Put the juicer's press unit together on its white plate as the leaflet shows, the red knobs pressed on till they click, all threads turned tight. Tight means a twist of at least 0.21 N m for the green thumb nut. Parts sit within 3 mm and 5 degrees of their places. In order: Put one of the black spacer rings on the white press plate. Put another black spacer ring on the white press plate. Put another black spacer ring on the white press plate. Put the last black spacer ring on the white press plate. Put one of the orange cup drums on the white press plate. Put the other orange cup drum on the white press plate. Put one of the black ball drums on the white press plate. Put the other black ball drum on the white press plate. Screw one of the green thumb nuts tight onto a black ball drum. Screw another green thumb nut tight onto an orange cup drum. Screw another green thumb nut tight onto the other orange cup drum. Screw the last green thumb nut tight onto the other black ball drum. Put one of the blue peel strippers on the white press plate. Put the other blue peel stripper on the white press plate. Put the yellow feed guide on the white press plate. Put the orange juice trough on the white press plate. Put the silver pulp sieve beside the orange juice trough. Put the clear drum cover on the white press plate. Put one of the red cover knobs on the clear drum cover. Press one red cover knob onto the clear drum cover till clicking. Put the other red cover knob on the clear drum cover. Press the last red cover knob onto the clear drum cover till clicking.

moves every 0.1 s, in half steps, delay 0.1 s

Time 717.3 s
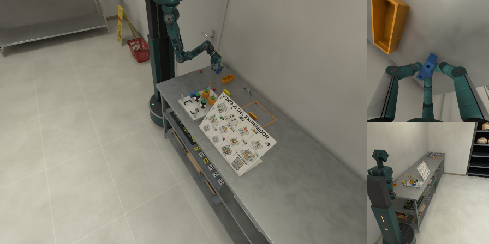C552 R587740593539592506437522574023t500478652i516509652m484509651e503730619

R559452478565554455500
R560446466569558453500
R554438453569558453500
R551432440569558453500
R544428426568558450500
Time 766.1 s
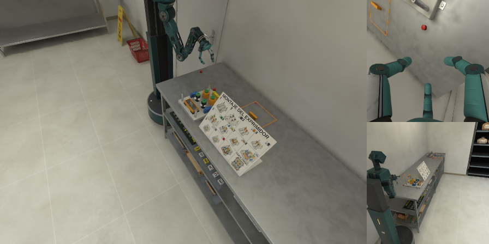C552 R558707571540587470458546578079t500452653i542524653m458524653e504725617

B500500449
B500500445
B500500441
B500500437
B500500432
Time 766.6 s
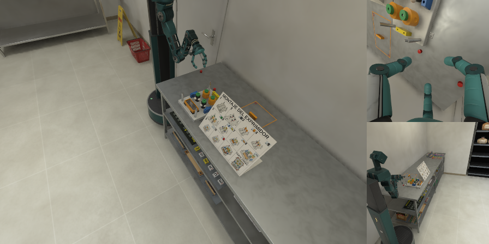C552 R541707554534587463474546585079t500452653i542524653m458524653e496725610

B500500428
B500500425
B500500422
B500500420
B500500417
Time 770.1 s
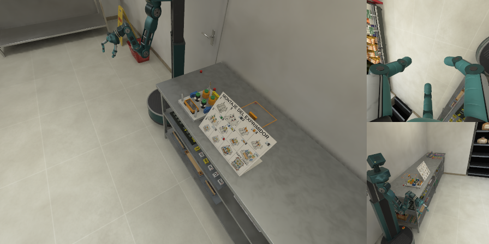C552 R355708589459587471587546515079t500452653i542524653m458524653e416725627

B507500508
B512500513
B516500518
B521501523
R498500498 B526501528
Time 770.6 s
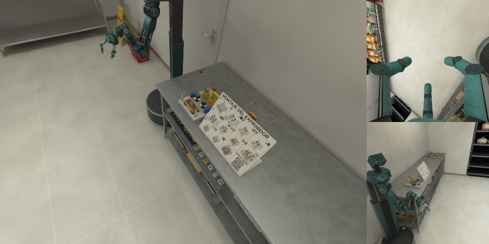C552 R353708586460587470587546517079t500452653i542524653m458524653e412725625

B531501531
B536501535
B540501540
B544502545
B548502550
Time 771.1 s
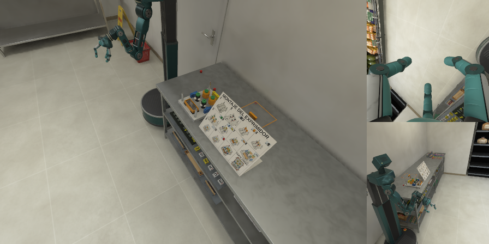C552 R345707569464587466584546527079t500452653i542524653m458524653e400725615

B552503553
B555503556
R499502497 B558503560
B561504562
B565504566
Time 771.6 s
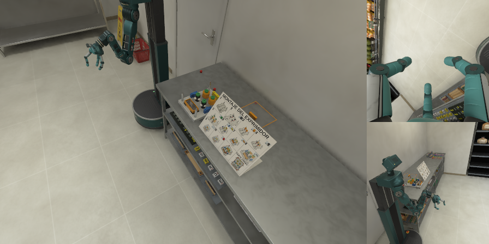C552 R338707540471587459577546544079t500452653i542524653m458524653e382725596

B567504568
B570505571
B571505574
R503500497 B573505574
B574506575
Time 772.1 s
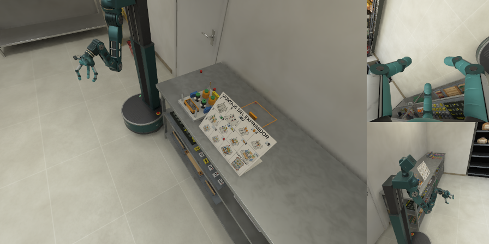C552 R336708502483587453563546562079t500452653i542524653m458524653e365725567

B576506578
R502500499 B577506577
B577506577
B577506578
B577506578
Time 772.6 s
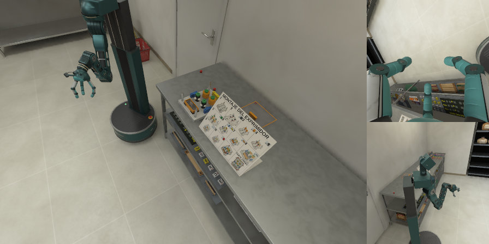C552 R346708460497587450543546578079t500452653i542524653m458524653e355725531

B577506577
B576506577
B575506575
B573506574
B572506572
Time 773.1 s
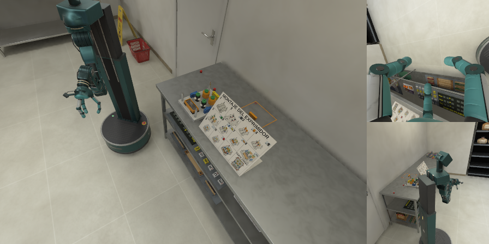C552 R368708423511587451519546587079t500452653i542524653m458524653e356725493

B570505570
B568505567
B564505564
B562505561
B559504556
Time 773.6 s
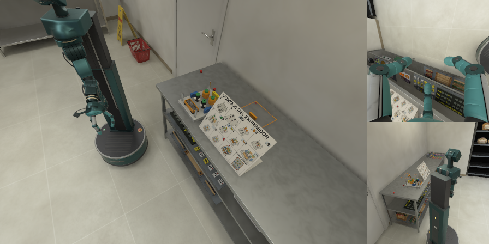C552 R397708396524587456495546589079t500452653i542524653m458524653e366725461

B556504552
B552503549
B548503544
B544502540
R498498501 B540502536
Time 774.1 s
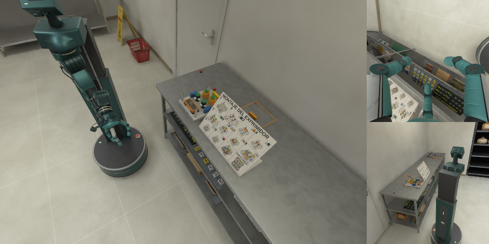C552 R424708380532587462477546586079t500452653i542524653m458524653e381725437

B536501531
B531501526
B527501522
B522501518
B517500513
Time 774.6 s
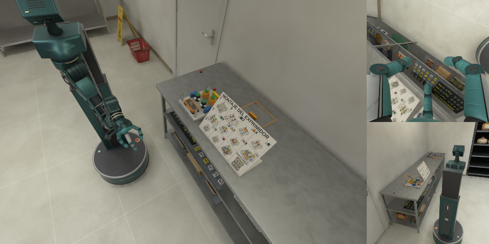C552 R442708373537587467466546582079t500452653i542524653m458524653e392725424

R497500501 B512500509
B508500507
hold
B501500505
B502500511
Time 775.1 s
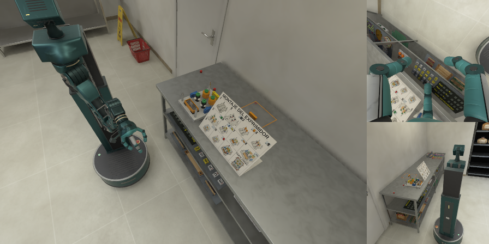C552 R447708370538587468463546581079t500452653i542524653m458524653e395725420

B504500519
B506500525
R503502499 B508500531
B509500537
R502500501 B510501542
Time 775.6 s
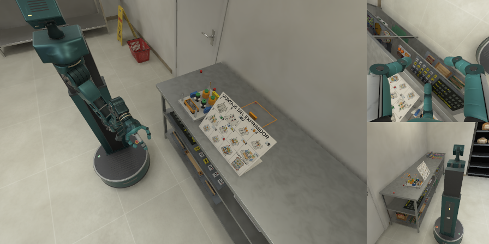C552 R454708375541587471457546578079t500452653i542524653m458524653e399725420

B512501548
B514501553
B515501557
R503500500 B515501563
B516501568
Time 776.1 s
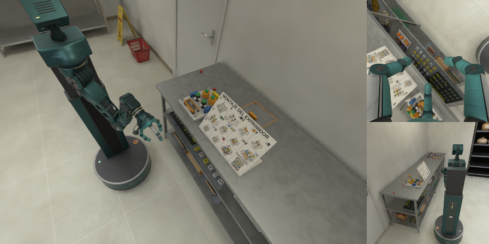C552 R472708389545587479444546569079t500452653i542524653m458524653e409725423

B518501572
B519502575
B519502579
B520502581
B521502582
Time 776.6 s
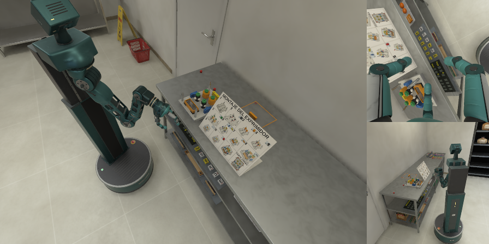C552 R491708414549587492427546551079t500452653i542524653m458524653e422725430

B521502584
B520502585
B521502586
B521502587
B521502586
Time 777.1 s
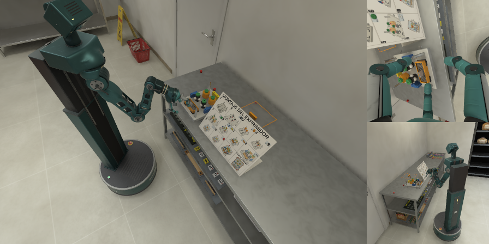C552 R505708449549587507415546526079t500452653i542524653m458524653e434725442

B520502584
B520502583
B519502581
B519502578
B518502574
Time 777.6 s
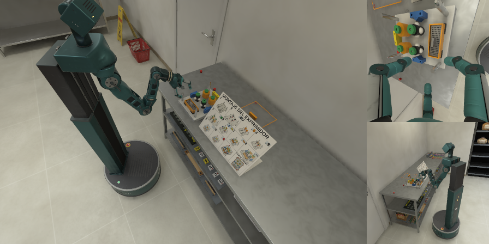C552 R507708485545587522411546499079t500452653i542524653m458524653e441725457

B517502570
B516502565
B515502560
B513502555
B511502550
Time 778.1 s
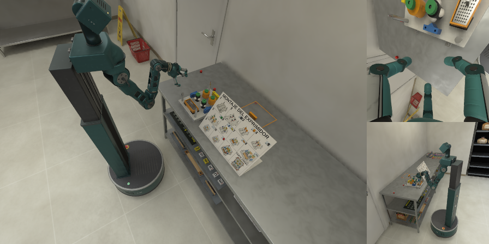C552 R500708514538587533415546476079t500452653i542524653m458524653e444725470

B510502545
B509502539
R501500498 B508502532
R501500498 B506502525
B504502519
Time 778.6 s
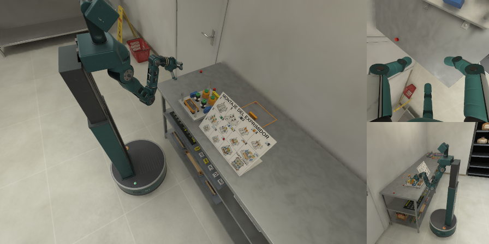C552 R492708531532587538419546463079t500452653i542524653m458524653e443725479

B502502513
R499498497
hold
hold
hold
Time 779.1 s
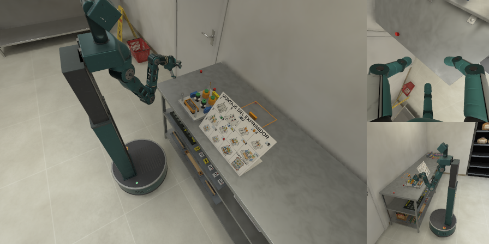C552 R490707534531587539421546460079t500452653i542524653m458524653e443725480

hold
hold
hold
hold
B501500500
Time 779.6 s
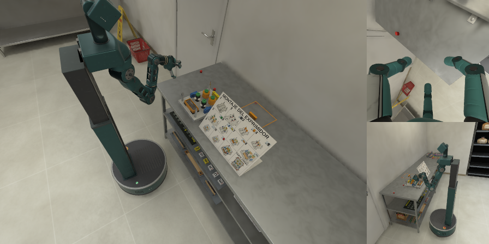C552 R490707534531587540421546460079t500452653i542524653m458524653e443725481

B508500500
B523500499
B539500496
B549499491
B549499491
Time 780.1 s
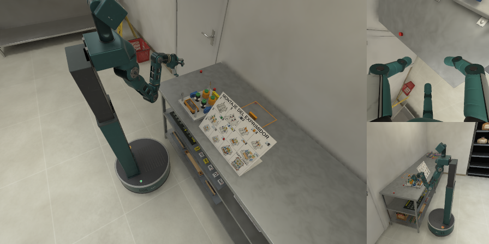C552 R497707540531586540422547459079t500452653i542524653m458524653e450725485

B542499492
B528499493
hold
hold
hold
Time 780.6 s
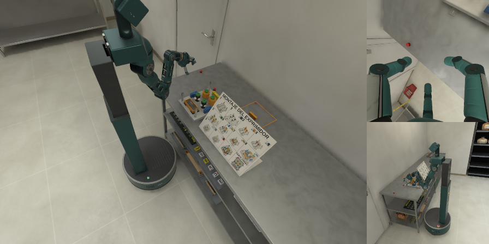C552 R515708546531587539421546460079t500452653i542524653m458524653e467725493

hold
hold
hold
hold
hold
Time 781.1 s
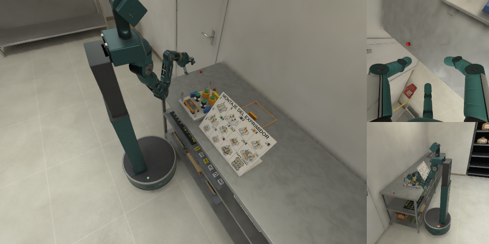C552 R514708546531587539421546460079t500452653i542524653m458524653e466725492

hold
hold
R523496487499508502500t500501500i499499500m501499500 B500500500
R545490469498516504500
R566482451496522507500t500505499i494496499m506496499
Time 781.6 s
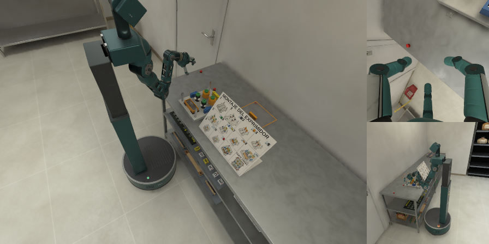C552 R516707544531587538419546463079t500452653i541524653m459524653e467725493

R578478441495526506500t500502500i498499500m502499500
R587480437495530506500t500502500i498499500m502499500
R587482437495530504500t500506499i493496499m507496499
R587484437495530504500t500502500i497498500m503499500
R587486437494528503500i501500500m499500500
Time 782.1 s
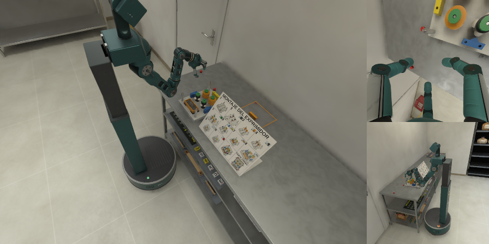C552 R537702529534590527410540482066t500458652i535520652m465520652e482719494

R588490435495528502500
R588494435494528499500t500499500
R588498435494526499500t500499500
R587502437494526499500
R587508437495526497500
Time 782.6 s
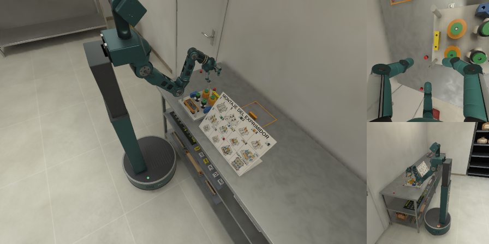C552 R561700511537592513407537503070t500457652i538522652m462522652e495713490

R586510439493524496500
R584516438493522496500
R586520439494522495500
R586528439494520495500
R583534440494518495500
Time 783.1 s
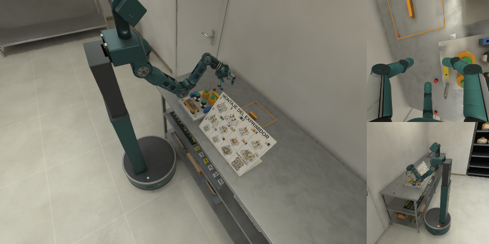C552 R583705494541591499411540520070t500457652i538522652m462522652e503709484

R580542442494518495500
R576550445492516494500
R575556447493516492500
R574558449493514492500
R570556453495514493500
